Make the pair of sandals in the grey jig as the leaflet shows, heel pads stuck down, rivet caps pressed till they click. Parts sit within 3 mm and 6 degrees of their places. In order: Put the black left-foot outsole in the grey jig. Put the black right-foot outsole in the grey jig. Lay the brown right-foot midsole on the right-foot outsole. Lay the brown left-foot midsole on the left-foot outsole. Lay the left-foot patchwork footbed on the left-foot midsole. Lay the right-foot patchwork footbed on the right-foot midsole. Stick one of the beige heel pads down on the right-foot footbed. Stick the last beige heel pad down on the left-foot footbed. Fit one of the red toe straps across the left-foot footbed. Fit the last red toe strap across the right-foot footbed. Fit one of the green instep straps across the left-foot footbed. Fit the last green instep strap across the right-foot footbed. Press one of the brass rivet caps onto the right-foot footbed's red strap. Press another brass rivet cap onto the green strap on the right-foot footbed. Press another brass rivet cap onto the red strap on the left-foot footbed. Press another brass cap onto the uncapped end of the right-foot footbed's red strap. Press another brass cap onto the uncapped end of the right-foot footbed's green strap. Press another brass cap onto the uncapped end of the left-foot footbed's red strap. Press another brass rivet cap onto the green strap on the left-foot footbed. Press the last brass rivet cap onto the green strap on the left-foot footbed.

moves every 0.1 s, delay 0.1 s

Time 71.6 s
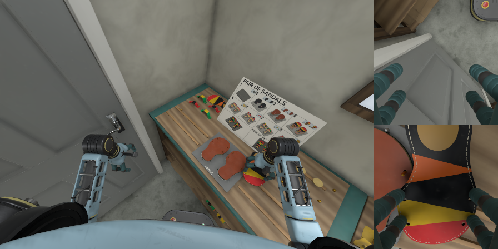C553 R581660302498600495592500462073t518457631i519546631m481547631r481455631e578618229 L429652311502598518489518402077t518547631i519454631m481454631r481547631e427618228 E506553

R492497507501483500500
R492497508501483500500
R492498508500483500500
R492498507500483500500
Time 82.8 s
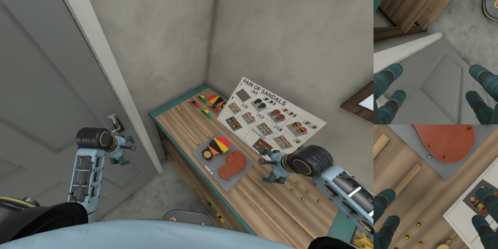C553 R586643300503596526510474596092t518446631i519554631m481554631r481446631e615588215 L429643317502597526489526404077t518547631i519454631m481454631r481547631e426618232 E506553

R499517499e500518501 L500517499e501518500
R499523499e500525500 L500523499e501526500
R500523500e500525500 L500523499e500526501
R500517500e500519500 L499517499e500519501
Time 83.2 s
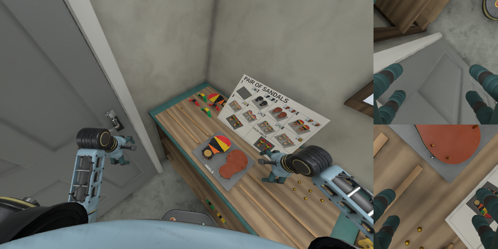C553 R586643300503596526510474596092t518446631i519554631m481554631r481446631e615588215 L430643317502597526489526404077t518547631i519454631m481454631r481547631e426618232 E506553

hold
R499503499
hold
hold
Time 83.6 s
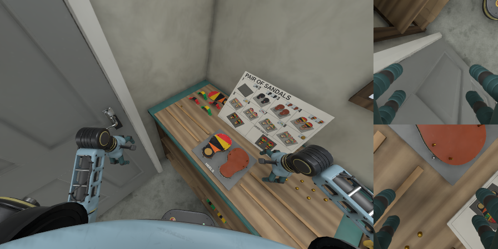C553 R586643300503596526510474596092t518446631i519554631m481554631r481446631e615588215 L429643317502597526489526404077t518547631i519454631m481454631r481547631e426618232 E506553

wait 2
B500501497
B500503491
B500506484
B499508478
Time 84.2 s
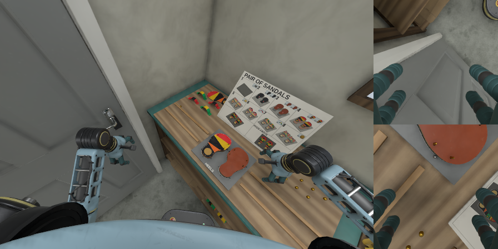C553 R586643300503596526510474596092t518446631i519554631m481554631r481446631e614588214 L429643317502597526489526404077t518547631i519454631m481454631r481547631e425618232 E506553

B499510472
L499500499 B499512466
B500514460
B500516455
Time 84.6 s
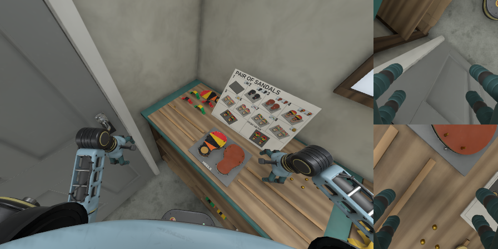C553 R586643300503596526510474596092t518446631i519554631m481554631r481446631e614588213 L429643317502597526489526404077t518547631i519454631m481454631r481547631e426618233 E506553

B499518450
B499520445
B499522440
B500523436
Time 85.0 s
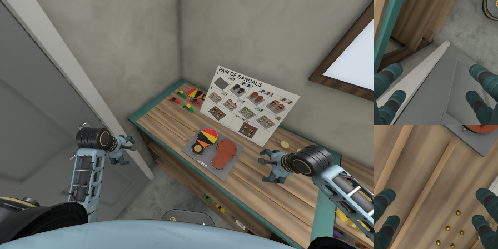C553 R586643300503596526510474596092t518446631i519554631m481554631r481446631e614588212 L429643317502597526489526404077t518547631i519454631m481454631r481547631e425618234 E506553

B500524432
B500525429
B499527425
B500528422
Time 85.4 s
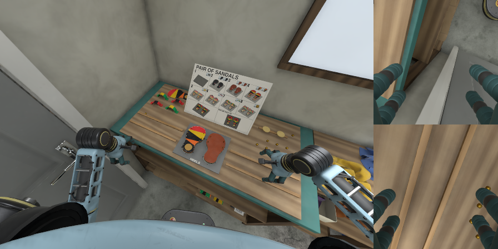C553 R586643300503596526510474596092t518446631i519554631m481554631r481446631e613588211 L429643317502597526489526404077t518547631i519454631m481454631r481547631e425618234 E506553

B500528420
B500529419
B500530418
B500530416
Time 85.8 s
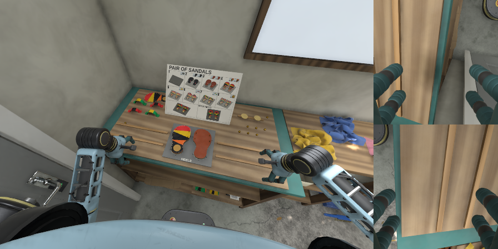C553 R586643300503596526510473596092t518446631i519554631m481554631r481446631e613588212 L429643317502597526489526404077t518547631i519454631m481454631r481547631e425618234 E506553

B500530415
B500530416
B500530416
B500530417
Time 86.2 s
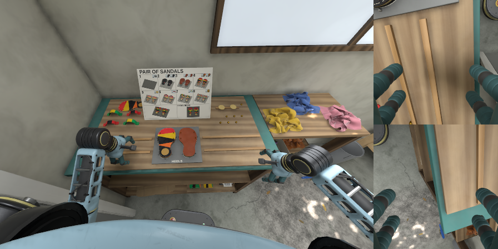C553 R586643300503596526510473596092t518446631i519554631m481554631r481446631e615588215 L429643317502597526489526404077t518547631i519454631m481454631r481547631e426618232 E506553

B500529418
B500528420
B499527423
B499527426
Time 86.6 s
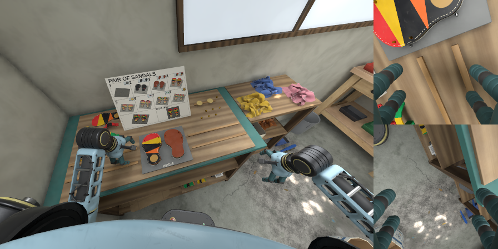C553 R586643300503596526510473596092t518446631i519554631m481554631r481446631e615588215 L430643317502597526489526404077t518547631i519454631m481454631r481547631e426618232 E506553

B500526429
B500524432
B500523436
B499521440
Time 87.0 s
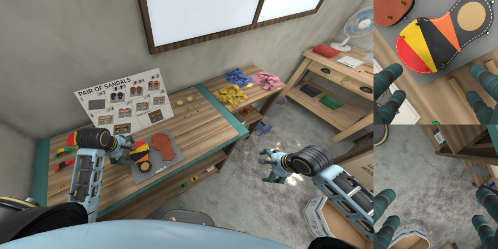C553 R586643300503596526510473596092t518446631i519554631m481554631r481446631e614588212 L430643317503597526489526404077t518547631i519454631m481454631r481547631e426618234 E506553

B499520445
B499518450
B500516455
B500514460
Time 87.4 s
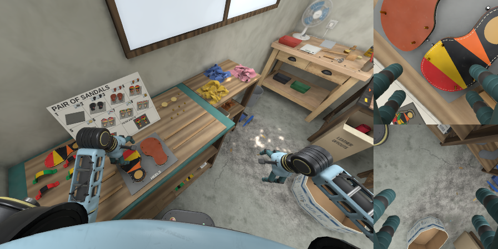C553 R586643300503596526510473596092t518446631i519554631m481554631r481446631e615588213 L430643317502597526489526404077t518547631i519454631m481454631r481547631e426618233 E506553

B499512466
B499510472
B500508479
B500505485
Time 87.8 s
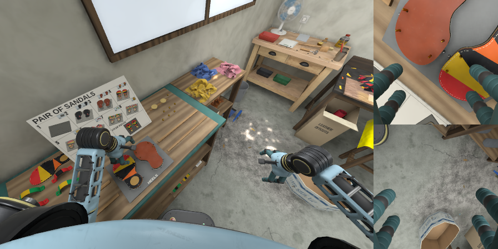C553 R586643300503596526510473596092t518446631i519554631m481554631r481446631e615588214 L430643317502597526489526404077t518547631i519454631m481454631r481547631e426618232 E506553

B500503491
hold
hold
hold
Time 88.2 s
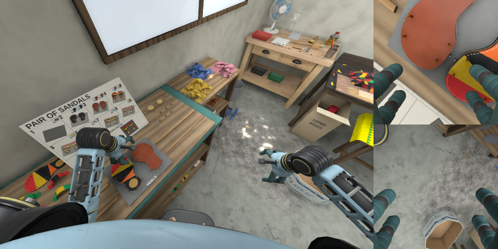C553 R586643300503596526510474596092t518446631i519554631m481554631r481446631e615588215 L430643317502597526489526404077t518547631i519454631m481454631r481547631e426618232 E506553

E509500
E532500
E565500
E598500
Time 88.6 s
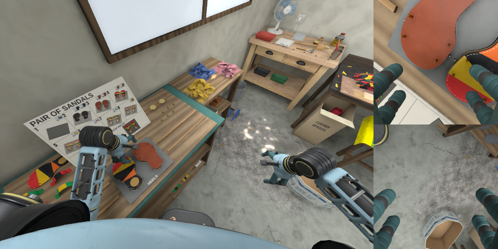C553 R589643296504596526514474595092t518446631i519554631m481554631r481446631e614588210 L433643320504597526485526405077t518547631i519454631m481454631r481547631e426618235 E509553

E623500
E636500
E634500
E619500
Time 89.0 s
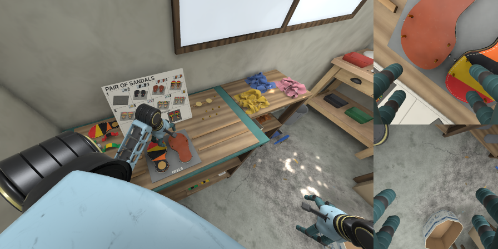C553 R610643239517596520562474574092t518446631i519554631m481554631r481446631e586588153 L490643341517597520437526427077t518547631i519454631m481454631r481547631e439618273 E541553

E590500
E554500
hold
hold
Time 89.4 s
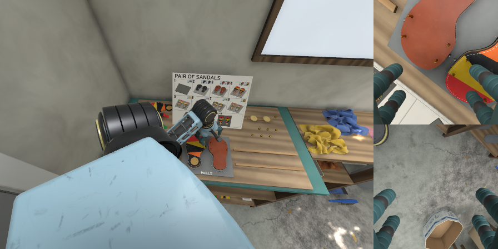C553 R606643199523596513584474547092t518446631i519554631m481554631r481446631e553588127 L530643337523597513415526454077t518547631i519454631m481454631r481547631e458618291 E561553

hold
hold
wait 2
L491498502500498500500t500505500i500495500m500495500r500505500
L482497504499496501500
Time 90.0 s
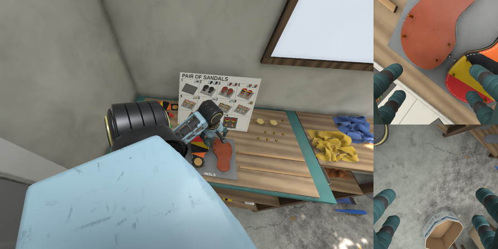C553 R604643196524596512586474544092t518446631i519554631m481554631r481446631e550588125 L533643336523597512414526457077t518547631i519454631m481454631r481547631e460618292 E563553

L466497507499492502500r500504500
L453497510498489502500
L441498513498486503500
L433498516498483504500
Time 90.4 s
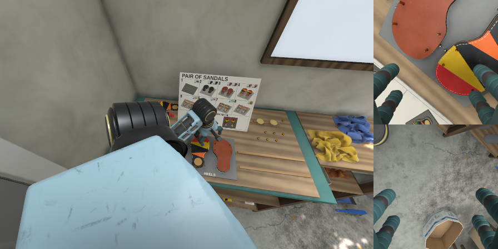C553 R604643196523596512586474544092t518446631i519554631m481554631r481446631e550588125 L522642339521597513418524449086t518551631i519449631m481449631r481551631e453617288 E563553

L429498520498481504500
L428499524497480504500
L429500529497480504500
L431500534496480505500
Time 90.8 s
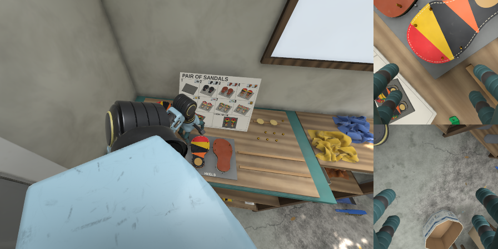C553 R605643196524596512586473544092t518446631i519554631m481554631r481446631e550588125 L501641345515598513429520433086t518551631i519449631m481449631r481551631e446614283 E563553

L435500540496479505500
L439500546496478504500e485492527
L444500552496478504500e476483540
L450500557496478503500e471476549
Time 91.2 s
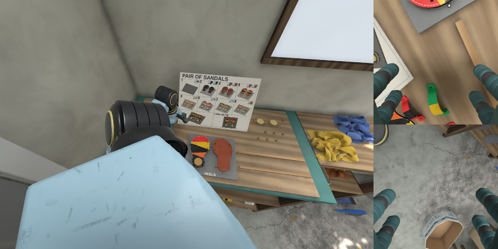C553 R605643196524596512586473544092t518446631i519554631m481554631r481446631e550588125 L480642358508599511445513418086t518551631i519449631m481449631r481551631e442611290 E563553

L456501563496479503500e481477554
L462501567496479502500e495481556
L468503570496479502500
L473504571496480502500
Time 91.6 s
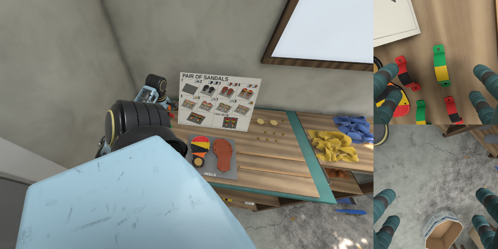C553 R605643196524596512586473544092t518446631i519554631m481554631r481446631e550588125 L467643377503600506465507407086t518551631i519449631m481449631r481551631e439605307 E563553

L477507572497481502500
L480510571497482502500
L483516565498483501500
L486520556499485501500
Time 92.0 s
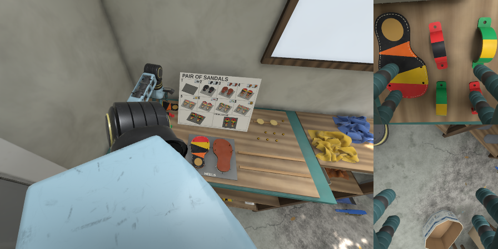C553 R605643196524596512586473544092t518446631i519554631m481554631r481446631e550588125 L460645397501600501483501402086t518551631i519449631m481449631r481551631e444599322 E563553

L489521538500490501500
L492519521501494501500
L496513509
hold
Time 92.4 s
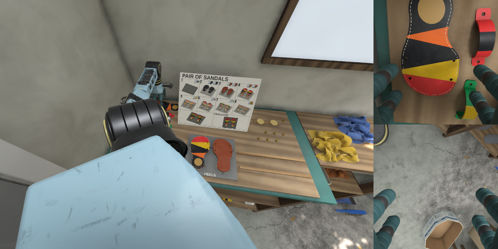C553 R605643196524596512586474544092t518446631i519554631m481554631r481446631e550588125 L456653412501600499496499400086t518551631i519449631m481449631r481551631e452591336 E563553

hold
L499500499
hold
hold
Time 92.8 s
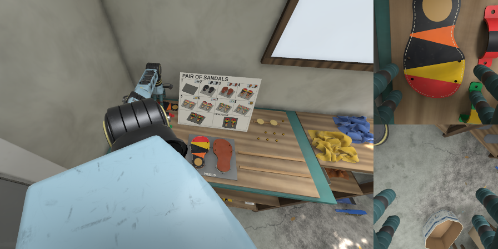C553 R605643196524596512586474544092t518446631i519554631m481554631r481446631e550588125 L456654413500600500496500400086t518551631i519449631m481449631r481551631e453591336 E563553

hold
hold
L500499499
L501499498
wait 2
L500499499
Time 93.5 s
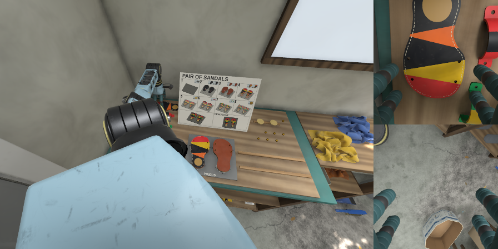C553 R605643196524596512586474544092t518446631i519554631m481554631r481446631e550588125 L456654412500600500496500400086t518551631i519449631m481449631r481551631e453591336 E563553

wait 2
L501504500500502500500
L501510500500503501500
L502518500500504501500
L502523501500504501500
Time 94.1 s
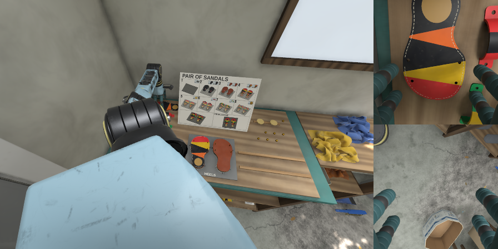C553 R605643196524596512586473544092t518446631i519554631m481554631r481446631e550588125 L457656413500600500494500400086t518551631i519449631m481449631r481551631e454591337 E563553

L501522500
L501518500
L500513499
L500509499
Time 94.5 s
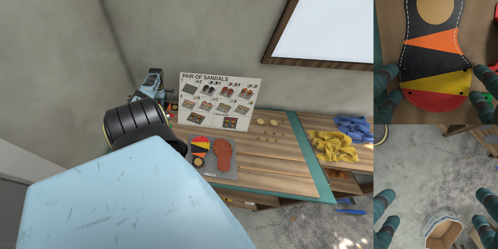C553 R605643196524596512586474544092t518446631i519554631m481554631r481446631e550588125 L457662413499600499492499400086t518551631i519449631m481449631r481551631e457591338 E563553

L500505499
hold
hold
hold
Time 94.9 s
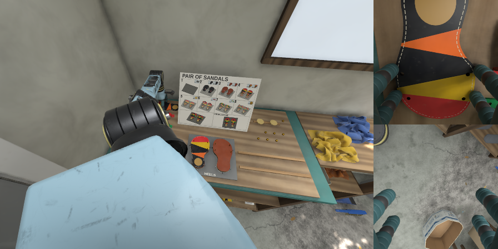C553 R605643196524596512586473544092t518446631i519554631m481554631r481446631e550588125 L457664413499600500491500400086t518551631i519449631m481449631r481551631e458591339 E563553

hold
Lt500495500i500505500m500504500r500495500
hold
Lt500495500m500504500
Lt500494500i500505500m500505500r500495500
Li500505500r500495500
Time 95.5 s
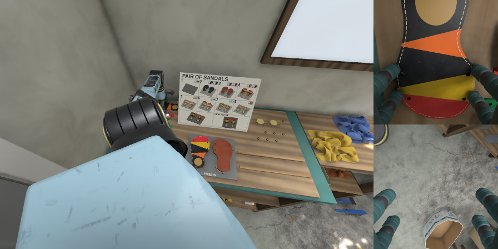C553 R605643196524596512586474544092t518446631i519554631m481554631r481446631e550588125 L457664413499600500491500400080t518548631i519451631m481451631r481548631e458591339 E563553

Lt500494500i500505500m500505500r500494500
Lt500494500i500506500m500505500r500499500
L499501499t500499500m500505500
Li500501500m500501500
Lt500486499i500520499m500520499r500480499
Lt500473496i500539493m500539493r500460493
Lt500463491i500553483m500553484r500446483
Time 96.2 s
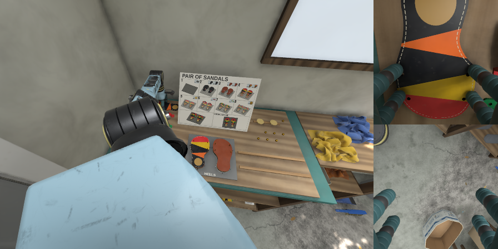C553 R605643196524596512586474544092t518446631i519554631m481554631r481446631e550588125 L457664413499600500491500400074t518544631i519454631m481454631r481546631e458591339 E563553

Lt500463492
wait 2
L499498499
L499495499
L499489499
L499483498
L497474496500501499500
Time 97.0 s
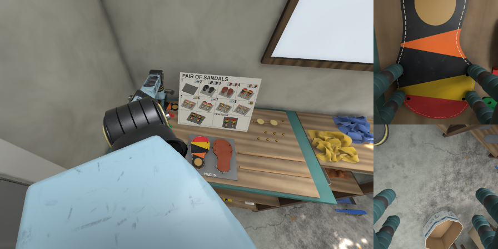C553 R605643196524596512586474544092t518446631i519554631m481554631r481446631e550588125 L457663413499600500491500400074t518544631i519454631m481454631r481546631e457591338 E563553

L493468492500502500500
L487466485500504500500
L482468477500506500500
L480474469500508500500
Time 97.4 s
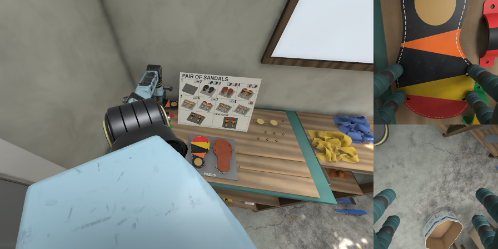C553 R605643196524596512586474544092t518446631i519554631m481554631r481446631e550588125 L455653410499600500489500401074t518544631i519454631m481454631r481546631e449593333 E563553

L480479462500510500500
L483486457499511500500
L488491453499513500500
L497496452499514500500
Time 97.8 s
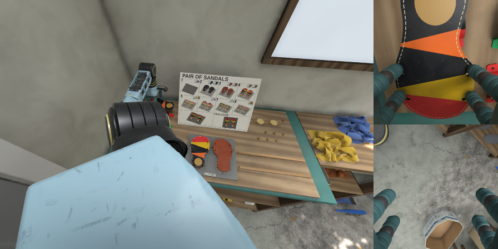C553 R605643196524596512586474544092t518446631i519554631m481554631r481446631e550588125 L450647401500600501480501402074t518544631i519454631m481454631r481546631e442596325 E563553

L505498452499515500500
L514500454499516500500
L521500457499516500500
L526500461499516500500
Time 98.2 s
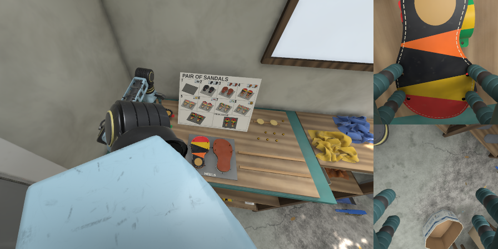C553 R605643196524596512586474544092t518446631i519554631m481554631r481446631e550588125 L451646385499600501462501407074t518544631i519454631m481454631r481546631e436601309 E563553

L530500465499517500500
L532501469498517500500
L534501472498517499500
L534501474499517499500
